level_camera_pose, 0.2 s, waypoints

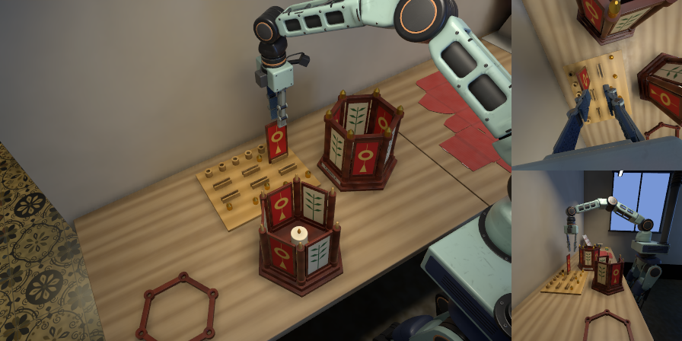R -9 747 864, 0 100 -1, 47 -1 -88, 32. Base. Camera 984, -7 75 66, 100 10 0
R498687466500600499547499412032 B500500500

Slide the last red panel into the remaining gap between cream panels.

R496689474499600500547500412032
